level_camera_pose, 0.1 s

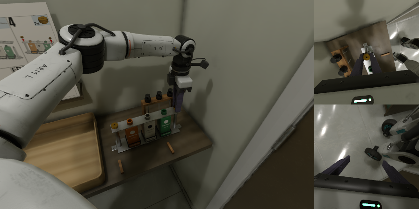R 160 885 -428, -29 94 20, 11 -18 98, 128. L 85 427 494, 0 100 0, 21 0 -98, 25. Base. Head 32 40. Camera 1369, 0 64 77, 100 0 0
R540721143471594520511482598128 L521607374500600500521500402025 B500500500 E500500

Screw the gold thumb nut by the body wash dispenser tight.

L521607374500600500476500403000
